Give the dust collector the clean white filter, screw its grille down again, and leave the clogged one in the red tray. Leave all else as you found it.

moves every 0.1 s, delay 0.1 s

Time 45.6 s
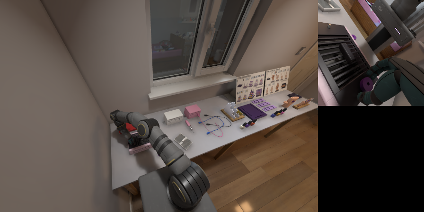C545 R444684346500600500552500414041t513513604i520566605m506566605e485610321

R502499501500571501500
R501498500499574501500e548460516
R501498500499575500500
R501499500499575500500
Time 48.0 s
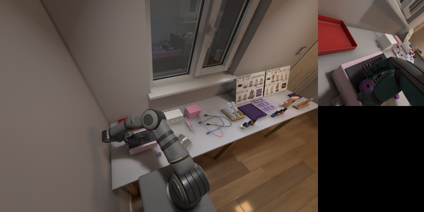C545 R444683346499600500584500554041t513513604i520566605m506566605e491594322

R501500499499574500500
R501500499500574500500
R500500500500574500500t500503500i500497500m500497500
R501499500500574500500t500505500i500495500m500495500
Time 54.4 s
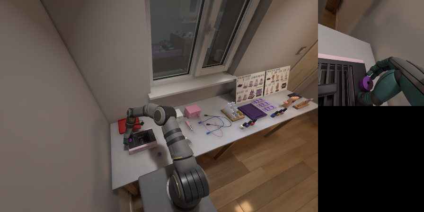C545 R444684345500600501446501416040t513513604i520566605m506566606e504595328

R502499500499575501500
R502499501500575501500
R503499501500576500500
R503500501500575500500
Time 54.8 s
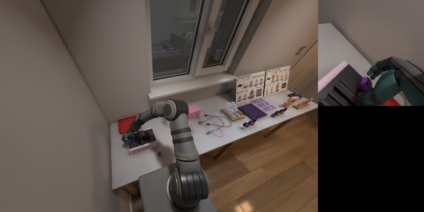C545 R443683346499600500402499480040t513513604i520566605m506566606e514582325

R503500500500575500500
R503500500500575500500e499496498
R503500500500575499500
R502499500500575499500e474507500
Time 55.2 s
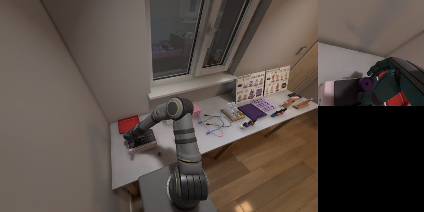C545 R443684346499600499417500556040t513513604i520566605m506566606e517577322

R502499499501574499500
R502499499501574499500
R502499498501574499500
R501500498500575499500e457529500
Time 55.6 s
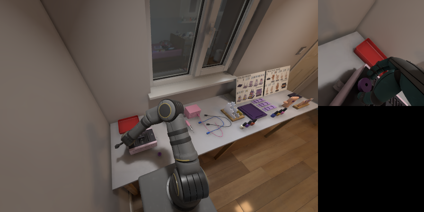C545 R444683346499600499481500598040t513513604i520566605m506566606e509580322

R501500498500575499500
R500500498500575499500
R500500498500574499500
R500500497500574499500
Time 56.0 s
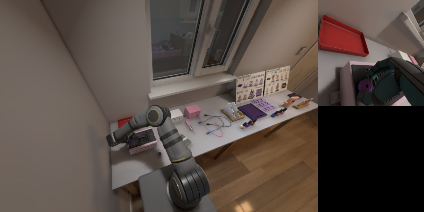C545 R444683346499600500557501582040t513513604i520566605m506566606e497589322

R500500498500574499500
R501500498499574499500
R501499499499574500500
R501499499500574500500
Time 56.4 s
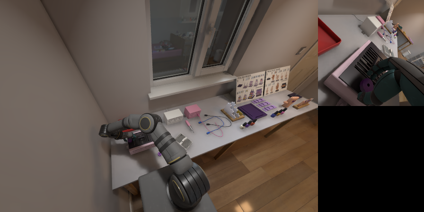C545 R444683346500600500599500517040t513513604i520566605m506566606e488600321

R501499500500574500500t500503500i500498500m500496499
R501500500500574500500t500505500i500496500m500494499
R501500501499574500500m500495500
R501500501499574500500t500504500i500496500m500496500
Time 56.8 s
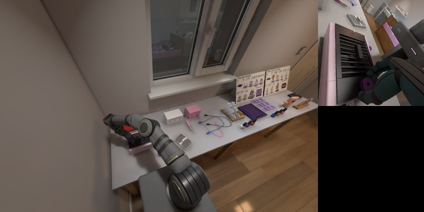C545 R444683345500600501581501442034t513516604i520563605m506562605e486611322

R501499501499570500500t500503500i500496500m500496500
R501499501499552500500t500503500m500495500
Rt500503500i500496500m499500500
R500499501500513500500t500503500i500496500
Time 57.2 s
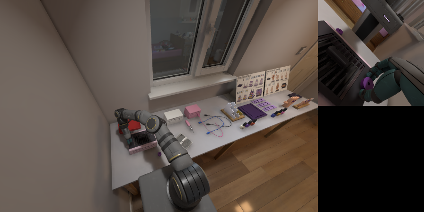C545 R444684345500600500526500403027t513520604i520559605m506559606e494613327

Rt500504500
Ri500501500
Ri500499500m500498500
R501499500500496501500t501509498i499495499m500494499
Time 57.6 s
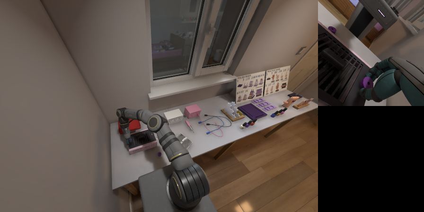C545 R444683346501600500519500402025t513522604i520558605m505560605e496612328

R501499500500477501500t501514496i499491498m500492497
R501499500500454501500t501511497i499493498m500494498
R501499500500435500500t501512497i499492498m500493498
R501499500501426499500
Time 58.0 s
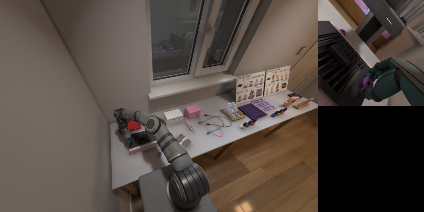C545 R444683346499600500544500410022t513523604i520557605m505558605e493613327

R501499500501423499500
R501499500501422499500t501514496
R501499501500422499500
R501499501500422499500
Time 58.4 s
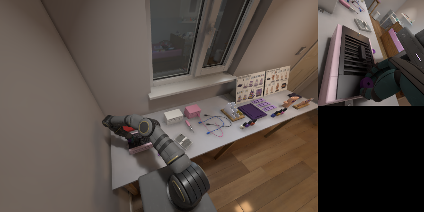C545 R444683346499600501595501470021t513522604i519556605m505556605e486610322

R501499501500422499500t501516495i500493498
R502499501500422499500t502518494i500492498m500493497
R502499501500421499500t502519494i499491498e527459503
R502499501500421499500i499492498
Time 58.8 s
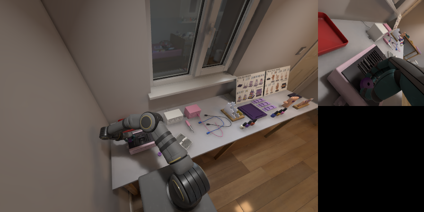C545 R444683346500600500586500550021t512522604i520555605m504556605e489598322

R502499501500421500500
R502499501500422500500
R503499501500422500500e544467501
R502499501500422500500
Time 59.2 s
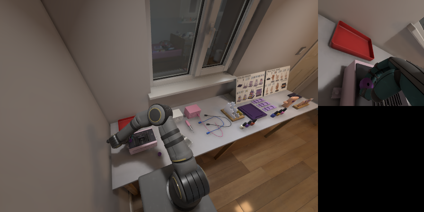C545 R443684346500600500520500598021t513521605i520555605m504555604e499586322

R502499501500422500500m501496499
R502499501500422500500e544484501
R502499501499422500500
R502499501499421500500
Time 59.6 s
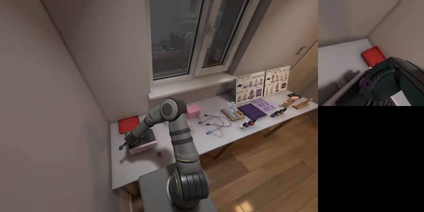C545 R443684346500600500442500581021t514521605i520555605m505555605e511579322

R502499501499421500500
R502499501500421501500
R502499502500422500500e489517509
R502499502499422500500
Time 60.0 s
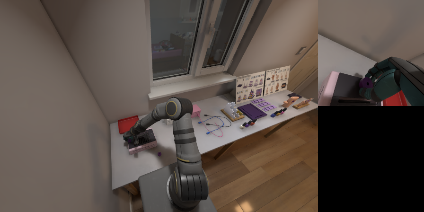C545 R443684345500600501401500511021t514522604i520555605m505555605e517578322

R502499502499422499500
R502499502499422499500
R502499502499422499500
R502499501499422499500t499519494m500494498
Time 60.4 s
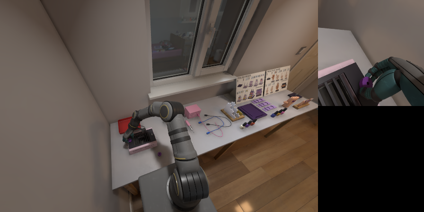C545 R443683345500600501425500434021t514523604i520556605m505556605e511586326

R502499501499422499500
R501499501500422499500
R501499501500422499500t501518494i499490497m499492497
R501498500500426499500
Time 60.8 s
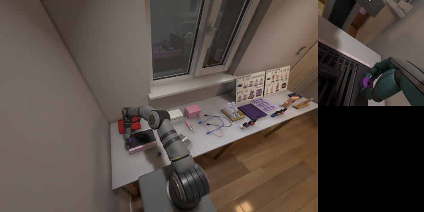C545 R444683346499600501499501400021t511524604i520557605m506558605e497600327

R500496500499445499500
R501494500
Rt504515496i498492498m500493498
R501496500t503512497i498493498m501494498
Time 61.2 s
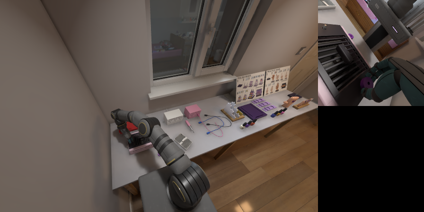C545 R444683346500600500553500415021t511523604i521556605m505557605e486608322

Rt504513496
Rt503515496i499492498m500493498
Rt502513496i499493498m500495498
hold
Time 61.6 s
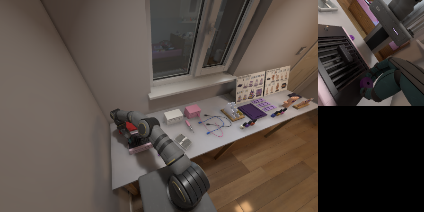C545 R444682346500600500554500416021t513523604i520556605m505557605e485608321

R501498500
R501492500
R502485498500501500500
R504481487500503500500
R507481473500506500500
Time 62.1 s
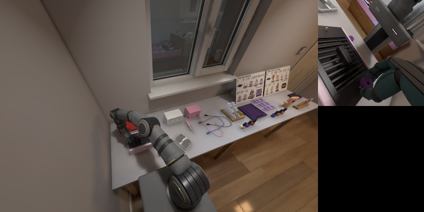C545 R444680346500600500554500416021t513523604i520556605m505557605e486607321

R512486455500509500500e521448498
R516492440500512500500t502514496m500494498
R518500433500513500500t503515496i499491498m500493498
R518508433499514500500t503517495
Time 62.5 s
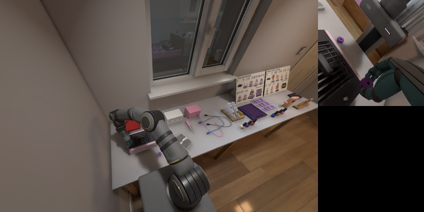C545 R446676335500600501548501412021t513523604i520557605m505557605e491593321

R515523444499513500500t503518494i499490497m500492497
R512539457499513500500t502518494i498490497
R508551472499512500500
R506556482499512500500
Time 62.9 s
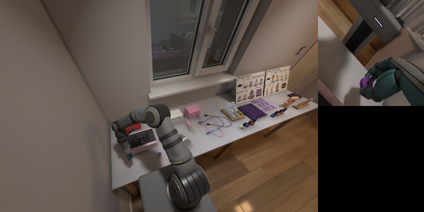C545 R450681317500600501535501406021t514523604i521556605m506557605e495585320

R504550489499509500500
R502540493500507500500
R501528497
R501518499t501513496i499492498m499494498
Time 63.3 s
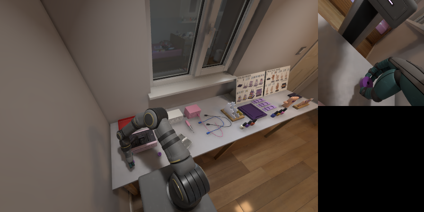C545 R451697312500600500525500403021t514523604i520557605m506557605e494593323

R501511500t500505499i500497499m500498499
Rt500499500i500501500m500501500
Rt500499500
Rt500499500i500502500m500502500
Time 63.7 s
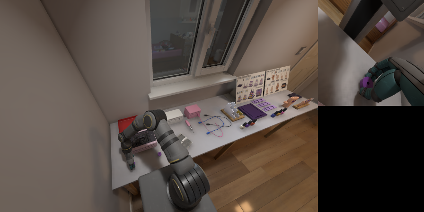C545 R452702311500600500523500403023t514522604i520557605m505557605e493596323

Rt500498500i500503500m500502500
Rt500494500i500506500m500506500
Rt500492500i500507500m500507500
Ri500505500
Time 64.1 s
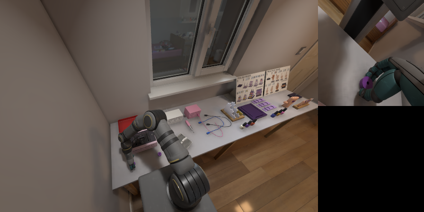C545 R452702311500600500523500403029t514519604i520561605m505560605e493596323

Rt499496500
R501498500
R501489500500501500500
R501478501500505500500t500504500i500497500m500497500
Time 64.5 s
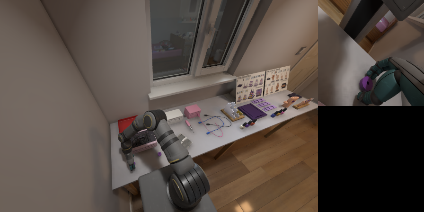C545 R452702311500600500523500403040t513513604i520566605m505566605e493596323

R501469502500520500500i500498500m500499500
R501465503500537500500t500510499i499495499m500496499
R501464504500554499500t500501500i500499500m500499500
R502463505499564499500t500507499i500496499m500496499
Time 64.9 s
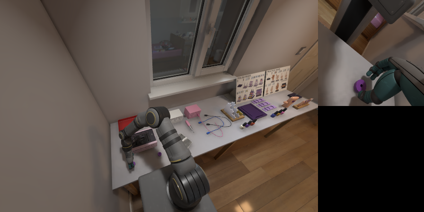C545 R452695311500600500508500400034t513517604i520563605m505564605e497590323

R502462506499570499500t500497501i500500501m500499501e548454486
R503462507498572499500e547454479
R504464510498572499500
R506468516497571499500t500498500
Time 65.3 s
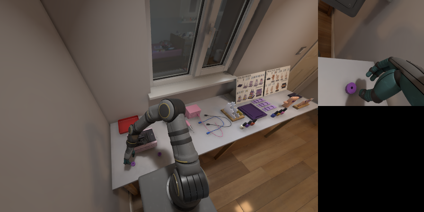C545 R452683313501600500442500419031t513519605i520562606m505562605e511576320

R511476530495569498500
R515484544493567498500
R519491558490563499500
R521496567488560501500
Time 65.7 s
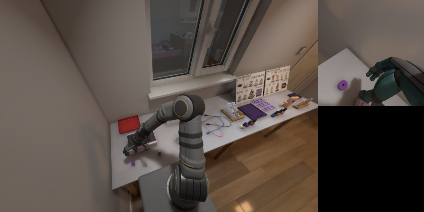C545 R454674320501600494402500480033t513517605i520562606m505562606e524566313

R523498572486556503500
R523500571483554506500
R521501560480554512500
R518503546478553517500
